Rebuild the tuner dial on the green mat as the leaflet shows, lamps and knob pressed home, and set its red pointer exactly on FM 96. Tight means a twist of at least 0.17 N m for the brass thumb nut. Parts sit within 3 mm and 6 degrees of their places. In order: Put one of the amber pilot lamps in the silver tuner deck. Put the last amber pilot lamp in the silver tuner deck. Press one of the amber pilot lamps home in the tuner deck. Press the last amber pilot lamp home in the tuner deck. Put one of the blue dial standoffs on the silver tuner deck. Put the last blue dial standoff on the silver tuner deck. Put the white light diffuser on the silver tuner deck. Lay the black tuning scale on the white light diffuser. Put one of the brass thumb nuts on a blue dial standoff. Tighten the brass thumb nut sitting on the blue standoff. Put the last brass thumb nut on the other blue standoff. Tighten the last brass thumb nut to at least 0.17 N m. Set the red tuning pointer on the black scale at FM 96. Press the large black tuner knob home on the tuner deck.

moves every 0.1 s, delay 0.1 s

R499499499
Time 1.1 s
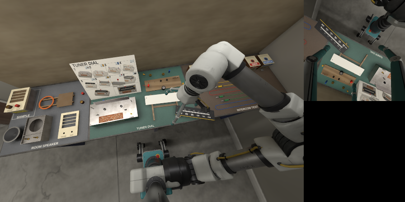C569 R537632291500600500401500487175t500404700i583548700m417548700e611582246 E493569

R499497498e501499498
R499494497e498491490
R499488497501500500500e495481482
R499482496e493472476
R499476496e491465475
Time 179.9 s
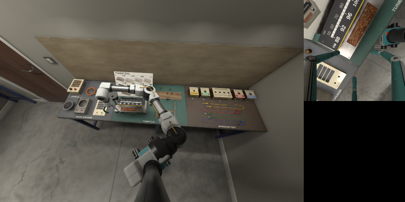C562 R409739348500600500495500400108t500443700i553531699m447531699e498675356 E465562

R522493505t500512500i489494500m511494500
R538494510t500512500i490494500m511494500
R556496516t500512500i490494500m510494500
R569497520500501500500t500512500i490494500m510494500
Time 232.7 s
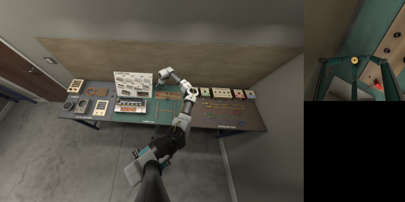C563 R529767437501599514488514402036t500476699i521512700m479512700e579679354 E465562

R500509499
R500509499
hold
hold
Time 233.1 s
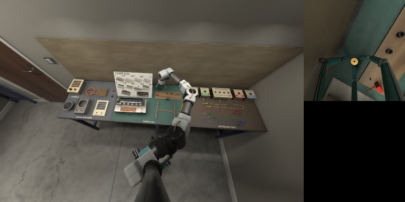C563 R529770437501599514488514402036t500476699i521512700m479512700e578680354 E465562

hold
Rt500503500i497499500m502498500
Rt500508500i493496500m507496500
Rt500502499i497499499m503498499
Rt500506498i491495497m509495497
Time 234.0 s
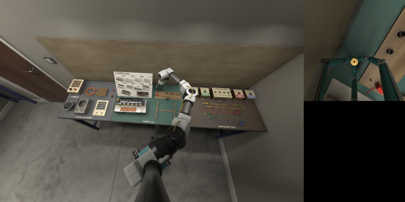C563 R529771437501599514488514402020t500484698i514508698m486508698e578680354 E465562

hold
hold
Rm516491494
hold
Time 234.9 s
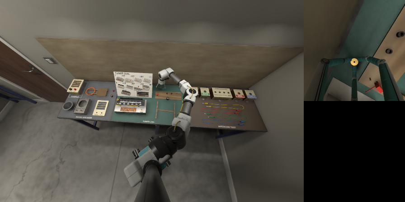C563 R529769436501599514488514402019t500484698i514508698m486508698e579679353 E465562

R502476472
R503477455
R504483442
R504493436
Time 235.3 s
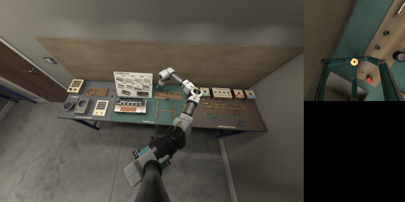C563 R530762425501599514488514402019t500484698i514508698m486508698e589675349 E465562

R504503437
R503512448
R502516462
R501515478
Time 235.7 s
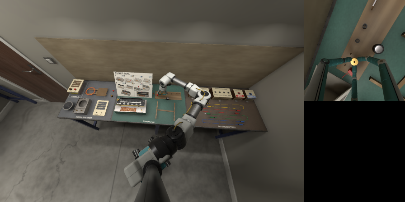C562 R531765409501599515488515402019t500484698i514508698m486508698e598671343 E465562

R500512488
R500507495
R500504497
hold
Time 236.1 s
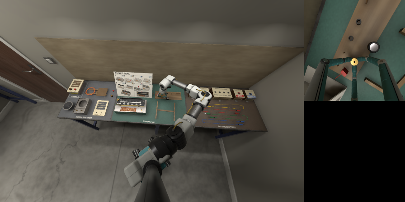C562 R531769406501599514488514402019t500484698i514508698m486508698e598672342 E465562

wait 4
R499498499
hold
hold
Rt500506498i492495497m508496497
Rt500499500i500500501m500500501
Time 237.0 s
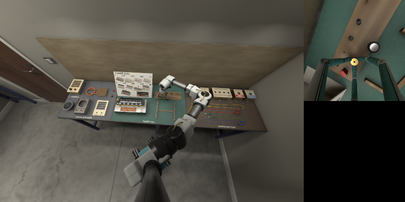C562 R531769406501599514488514402020t500484698i514509698m486508698e598672342 E465562

Ri501500500m499500500
Rt500499500i501501500m499501500
R500499499t500498500i501501499m498501499
Rt500497500i502501500m498501500
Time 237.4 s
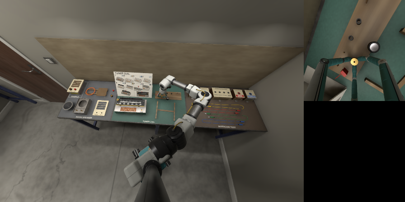C562 R531769406501599514488514402024t500482698i516510699m484509698e598672342 E465562

Ri502501500m498501500
Rt500497500i503501500m497501500
R499498499t500498501i503501501m497501501
R499496499t500498501m498501501
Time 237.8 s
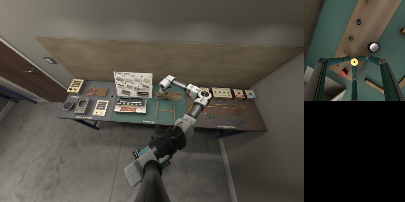C562 R531769406501599514488514402031t500478699i518511699m481511699e598672342 E465562

R499494499
R500490499499500500500i501501500
R500487499496500500500t500499500m499500500
R500485500493500500500
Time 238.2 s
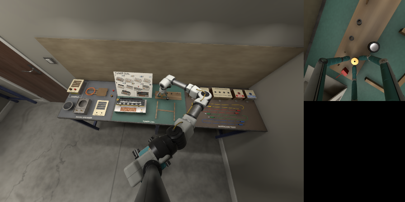C562 R531767406501599512488512401034t500477699i520512699m480511699e598672343 E465562

R500487501491500500500m499501500
R500490501490500501500
R499495500491500501500
R500500499
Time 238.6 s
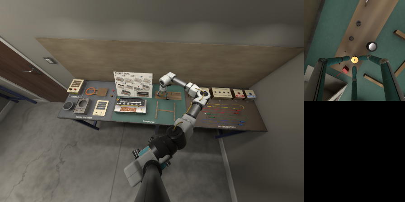C563 R531764406500600502488502401035t500476699i520512699m479512699e596673345 E465562

R499503499
R499503499
R499502498
hold
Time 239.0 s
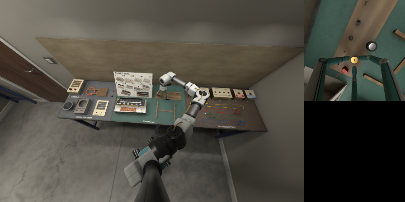C563 R531765406500600500488500401035t500476699i520512699m479512699e594674345 E465562

R500500498
hold
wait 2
R500503499
R500507499
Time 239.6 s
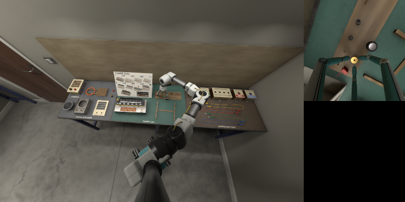C563 R531766406500600500488500401035t500476699i520512699m479512699e594674345 E465562

R500509499
R500509499
hold
hold
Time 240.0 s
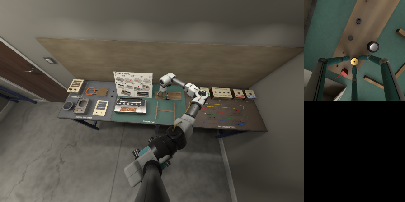C563 R531769406500600500488500401035t500476699i520512699m479512699e594675345 E465562

R500500498
hold
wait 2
Rt500505500i496497500m505497500
Rt500510500i491495500m509495500
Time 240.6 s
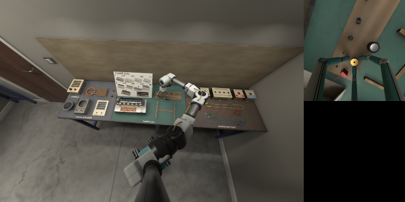C563 R531769406500600500488500401033t500477699i520511699m480512699e594675345 E465562

Rt500504499i495497499m506497499
Rt500510497i487493496m513492496
Rt500515494i481489492m519489492
Rt500516495i481489492m519489492
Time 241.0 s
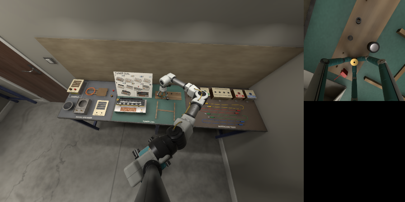C563 R531769406500600500488500401020t500484698i514508699m486508699e594675345 E465562

Rm519489492
hold
Ri481489492
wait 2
R499497499
R499495499
R499491498500497500500
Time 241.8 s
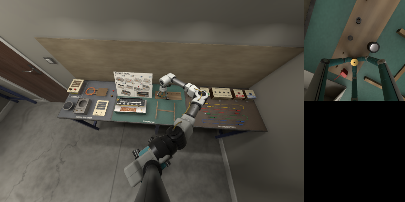C563 R531769406500600500488500401019t500485698i514508699m486508699e594675345 E465562

R498487497500493500500
R495481496500483500500
R492476495500471500500e500491502
R488471493500457500500
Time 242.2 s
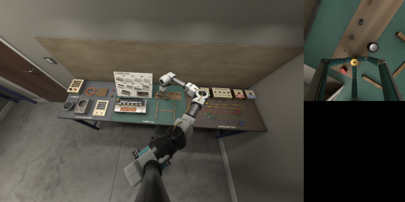C563 R530764405500600500503500400019t500485698i514508699m486508699e594673345 E465562

R485468491500447500500
R483465490500441500500
R483465489500438500500
R483464489500437500500
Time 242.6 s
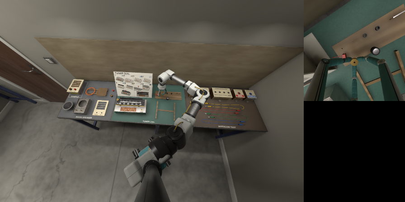C563 R526754403500600500559500420019t500485698i514508699m486508699e594670346 E465562

R483465489500437500500
R482466489500437500500
R481468488500436500500
R478474486500436500500
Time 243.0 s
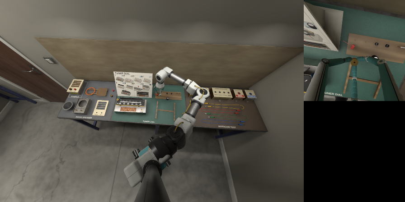C563 R520744400500600500597500476019t500485698i514508699m486508699e592669347 E465562

R475480485500436500500
R471488483500437500500
R468494481500437500500
R466497480500437500500e484502510
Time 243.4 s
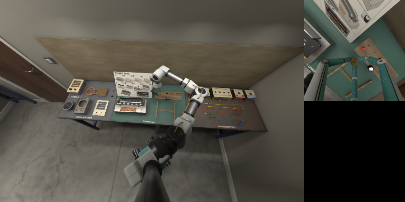C563 R512739395500600500590500544019t500485698i514508699m486508699e588670350 E465562

R465498480500436500500t500513496m519487492
R466498480500436500500
R466499480500436500500
R466498480500437500500
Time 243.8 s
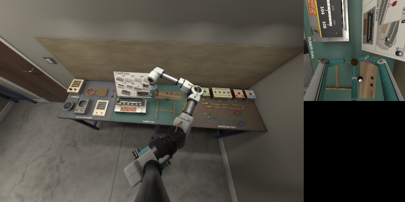C563 R501739389500600500541500591019t500484698i513508698m486508699e582671354 E465562

R466498480500437500500
R465498480500437500500
R466499480500437500500
R467499480500438500500
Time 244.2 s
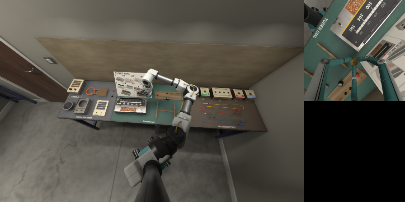C563 R491739383500600500473500596019t500484698i513508698m486508699e575672357 E465562

R468499481500441500500
R472500483500449500500i482488493m520489492
R477501486500459500500
R485503490500473500500
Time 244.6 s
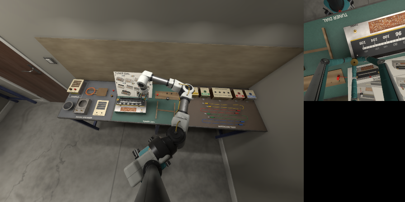C562 R482740378500600500424500565019t500484698i514507699m486508699e568674360 E465562

R492504494500484500500
R497505497
R499504498
hold
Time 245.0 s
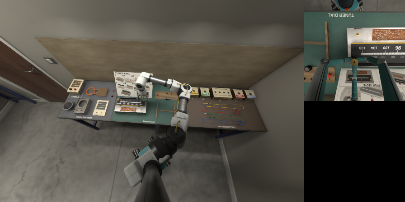C562 R480741377500600500416500554019t500484698i514507699m487508699e566675360 E465562

R500501498i480489492m518488492
hold
hold
hold
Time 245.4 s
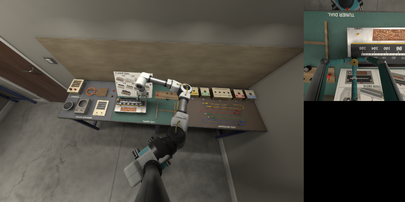C562 R480742377500600500416500554019t500484698i514508699m486508699e566675360 E465562

R500499498500495500500
R500499498500491500500
R500500498500489500500
R500500498500489500500
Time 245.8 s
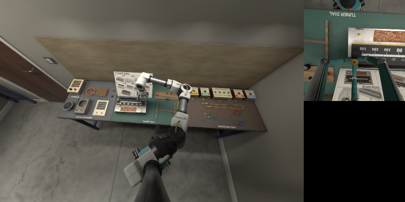C562 R480742377500600500412500548019t500484698i514508699m486508699e567675360 E465562

R499500498
R499501498
R499501498
R500501498
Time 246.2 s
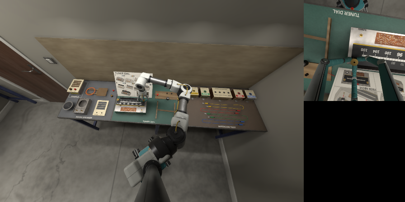C562 R480743377500600500409500542019t500484698i514508699m486508699e567675360 E465562

R500501499
R500502499
R500503499
R500503498
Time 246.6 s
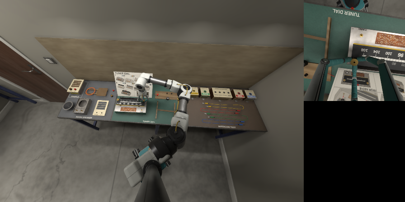C562 R480744377500600500409500542019t500484698i514508699m486508699e567675360 E465562

R499503498
hold
R500501498
hold
hold
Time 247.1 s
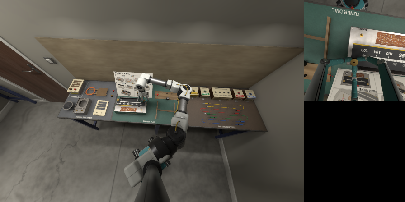C562 R480745377500600500409500542019t500484698i514508699m486508699e567676360 E465562

R500500499500523500500e501498500
R500500499500547500500
R500500498500566500500
R500500498500574500500
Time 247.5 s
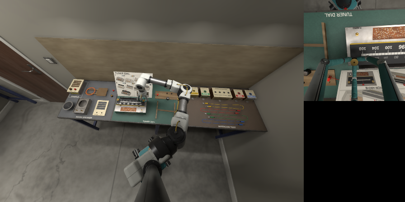C562 R480745377500600500431500572019t500484698i514507699m487508699e567675360 E465562

R500500498500577500500
R500500498500579500500t500513496i480490492m518487492
R500500498500579500500
R500500498500579500500
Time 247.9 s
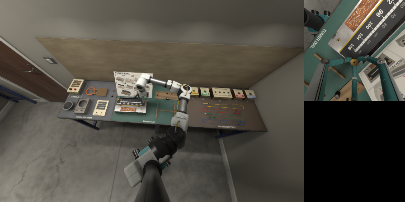C562 R480745377500600500507500600019t500484698i514507699m487508699e567677360 E465562

R500500498500579500500
R500500498500579500500
R500500498500579500500
R500500498500579500500
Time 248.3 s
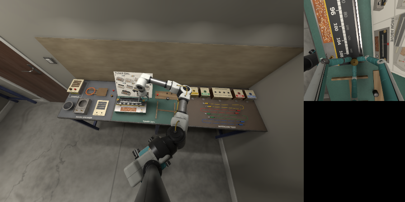C562 R480745377500600500573500568019t500484698i514507699m487508699e567678360 E465562

R500500498500579500500
R499500498500579500500e501503499
R499500498500578500500
R499500498500578500500
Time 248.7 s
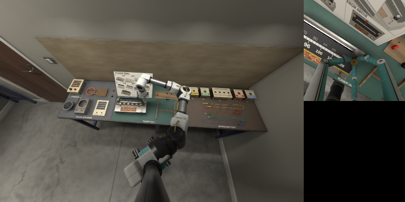C562 R480745377500600500598500479019t500484698i514507699m487508699e566680359 E465562

R500500499500578500500
R500500499500579500500
R500500499500579500500
R499500499500578500500
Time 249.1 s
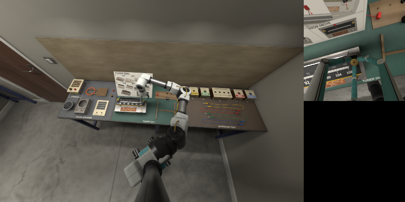C562 R480745377500600500558500419019t500484698i514507698m486508699e566681359 E465562

R499499499500578500500
R500499498500578500500
R500500499500578500500
R500500499500578500500
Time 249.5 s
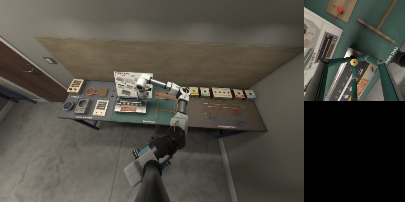C562 R480745377500600500467500406019t500484698i514507698m486508699e566684358 E465562

R500500499500578500500
R500499499500578500500
R500499499500578500500
R500499498500575500500e500505498
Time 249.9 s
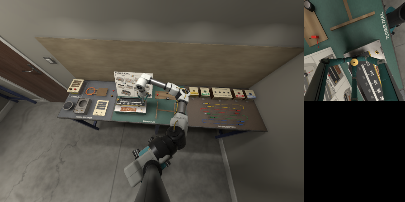C562 R480745377500600500407500462019t500484698i514507699m486508699e565687358 E465562

R500499498500555500500
R500499498500532500500
hold
hold
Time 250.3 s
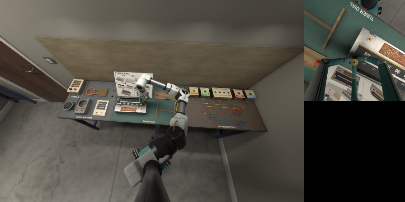C562 R480745377500600500400500509019t500484698i514507699m486508699e565688358 E465562

hold
Rm518486492
R500500499500499500500t500510497i485492494m514490494
R500500499500492500500t500503499i495497498m505497498
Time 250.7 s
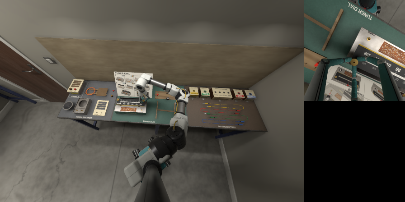C562 R480745377500600500400500510019t500484698i514508699m486507699e565688358 E465562

R500500499500482500500t500499500i501500500m500501500
R500499499500462500500t500499500i501500500m499501500
R500499499500443500500t500498500i502500500m499501500
R500499498500429500500i501500500
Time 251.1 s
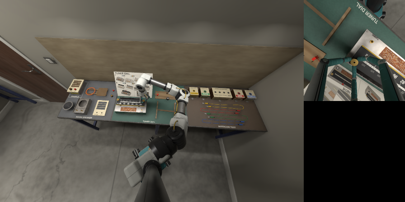C562 R480745377500600500403500477024t500482699i516509699m484509699e566687358 E465562

R499498498500422500500
R499498498500420500500
R500499498500419500500
R500499499500419500500
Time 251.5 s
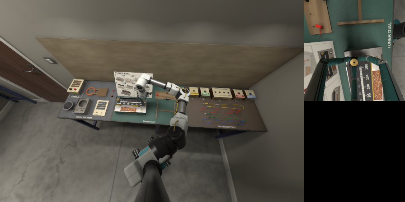C562 R480745377500600500453500412025t500481698i516509699m484509699e566684358 E465562

R500499499501419500500
R500499499501419500500
R499498499500419500500i501501500m499501500
R500498498500419500500
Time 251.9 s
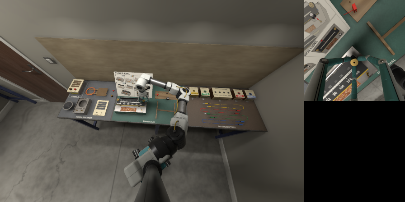C562 R480745377500600500539500408025t500481698i516509699m484509699e566682359 E465562

R500498498500419500500
R500499498500419500500t500499500i501500500
R499499498500418500500i501500500
R499499499500418500500m499500500
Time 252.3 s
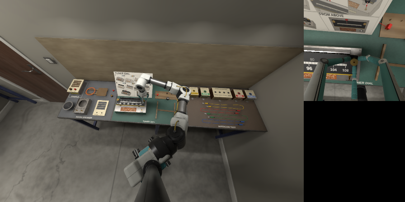C562 R480745377500600500596500472027t500480699i518510699m483510699e566681359 E465562

R499499499500418500500t500499501
R500498499500419500500i500501501
R500498498500419500500m500501501
R500499498500419500500i500501500
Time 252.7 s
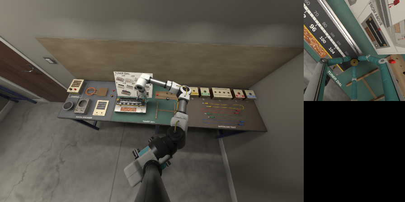C562 R480745377500600500582500557029t500479699i518511700m482510699e566679360 E465562

R500499498500419500500
R500499499500419500500e502492501
R500499499500419500500
R500498499500419500500
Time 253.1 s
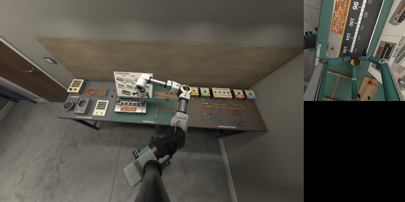C562 R480745377500600500509500600029t500479699i518511699m482511700e567677360 E465562

R500499498500419500500
R499499498500419500500t500499500
R499499498500422500500
R499499499500443500500
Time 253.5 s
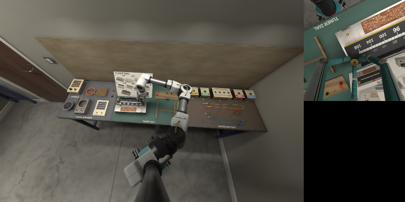C562 R480745377500600500429500570030t500479700i518511699m482510700e567675360 E465562

R500499499500467500500
hold
hold
hold
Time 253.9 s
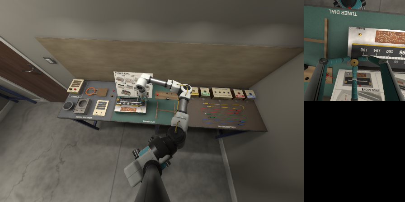C562 R480745377500600500412500547030t500478699i518511699m482511700e567675360 E465562

hold
R499497498t500503500i499499501m503498500
R499497498500501500500t500505500i497497501m505497500
R499497498500505500500t500505500i496497500
R500498499500510500500t500505500i495497500m501499500
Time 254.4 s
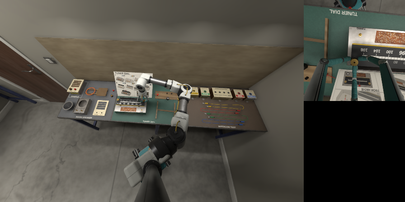C562 R480745377500600500412500548024t500482700i516509700m484509700e567675360 E465562

R500498499500521500500t500504499i495497498m507496498
R500498499500533500500t500508497i489494496m513492495
R500498499500549499500t500513495i483491493m519488492
R499498498500563500500i482492493m517488492
